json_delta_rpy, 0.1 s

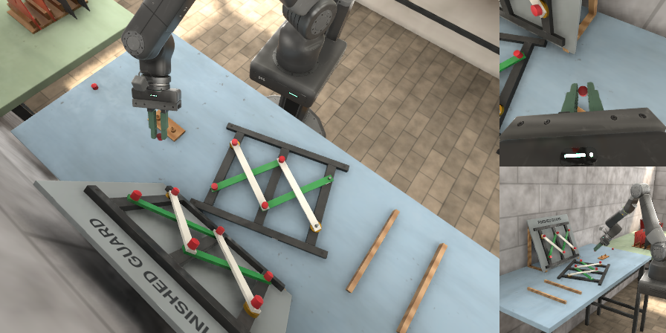R 584 -165 922, 59 29 -75, 45 -89 0, 16. Camera 794 208 1564, -37 -17 -91, -52 85 5

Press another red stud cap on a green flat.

{"arm": {"position": {"x": -8.7, "y": 22.7, "z": 0.7}, "rotation": {"roll": 0.1, "pitch": 0.0, "yaw": 2.8}, "grip": 0.00}}
